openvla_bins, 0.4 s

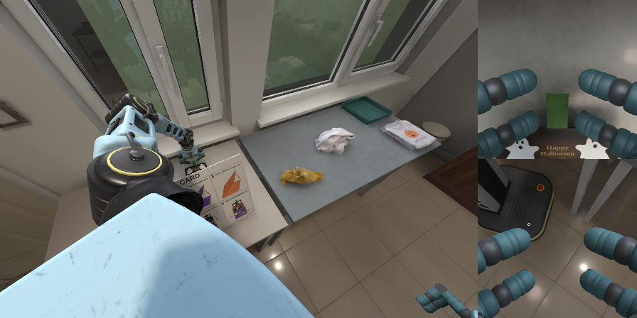R 409 359 368, -54 24 81, 50 -68 53, 34, tips 19 -25 109, 19 25 109, -19 25 110, -19 -25 110. L -262 8 911, -5 53 85, 92 -32 25, 26, tips 19 21 109, 19 -21 109, -19 -21 109, -19 21 109. Base. Head 46 52. Camera 745, 0 -62 -79

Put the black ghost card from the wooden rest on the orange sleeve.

128 128 128 128 128 128 76 128 128 128 128 128 128 128 128 128 128 128 128 128 130 130 128 128 128 59 128 128 128 128 128 128 128 128 128 128 128 128 128 128 128 128 128
